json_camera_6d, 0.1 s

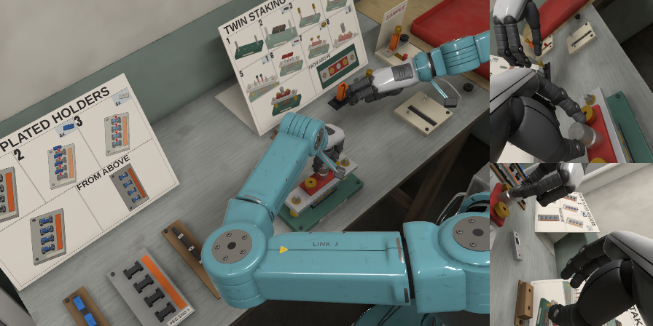R 268 -149 1139, -45 28 85, -88 3 -48, 33, tips 15 23 124, 24 71 125, 6 71 125. L 173 2 1069, 2 59 80, -57 67 -48, 7, tips 6 -29 124, 24 -58 126, 7 -45 69. Base. Camera 1006, -2 -59 -81
{"right": {"position": [0.268, -0.149, 1.139], "rotation": [0.166, 0.958, -0.234, -0.877, 0.034, -0.479], "gripper": 0.033, "thumb": [0.015, 0.023, 0.124], "index": [0.024, 0.071, 0.125], "middle": [0.006, 0.071, 0.125]}, "left": {"position": [0.173, 0.002, 1.069], "rotation": [0.825, 0.446, -0.347, -0.565, 0.670, -0.482], "gripper": 0.007, "thumb": [0.006, -0.029, 0.124], "index": [0.024, -0.058, 0.126], "middle": [0.007, -0.045, 0.069]}, "base": [0.000, 0.000, 0.000]}

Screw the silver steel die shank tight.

{"right": {"position": [0.268, -0.149, 1.139], "rotation": [0.166, 0.958, -0.234, -0.877, 0.034, -0.479], "gripper": 0.033, "thumb": [0.015, 0.023, 0.124], "index": [0.025, 0.072, 0.125], "middle": [0.006, 0.072, 0.125]}, "left": {"position": [0.173, 0.001, 1.069], "rotation": [0.824, 0.447, -0.348, -0.566, 0.670, -0.481], "gripper": 0.000, "thumb": [0.008, -0.044, 0.122], "index": [0.023, -0.045, 0.122], "middle": [0.006, -0.045, 0.068]}, "base": [0.000, 0.000, 0.000]}
